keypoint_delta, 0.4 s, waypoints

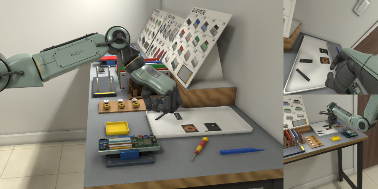R 64 368 816, 7 99 8, 92 -4 -40, 1, tips 23 41 129, 25 70 131, 8 53 89, -14 48 79. Base. Camera 425, 0 35 94, 100 0 0

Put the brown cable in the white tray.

R420501403524497513505499502t500500500i500498500m500500501r500500501 B500500500
